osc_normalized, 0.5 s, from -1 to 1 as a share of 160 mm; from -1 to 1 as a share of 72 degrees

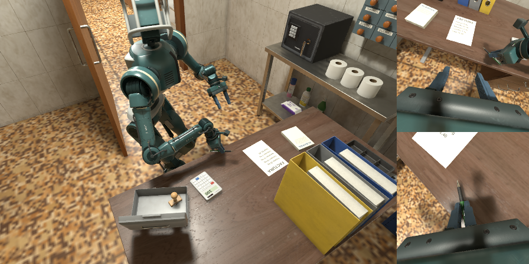R 443 -169 769, 42 10 -90, 23 -97 0, 9. L 401 53 909, 53 -41 -74, -62 -79 0, 60. Camera 578 -1020 1778, -21 67 -71, 96 28 -3

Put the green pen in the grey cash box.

[-0.216, -0.534, 0.298, 0.000, 0.001, -0.154, 1.00, 0.000, 0.000, 0.000, 0.000, 0.000, 0.000, -0.10]
